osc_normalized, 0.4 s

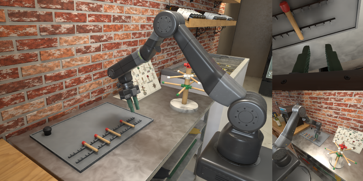R 582 -36 105, -39 -3 -92, -16 -98 10, 28. Base. Camera 18 759 577, 54 -76 -35, -81 -59 5

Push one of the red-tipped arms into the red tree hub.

[0.076, 0.221, -0.194, 0.135, 0.053, 0.209, 0.49, 0.000, 0.000, 0.000]
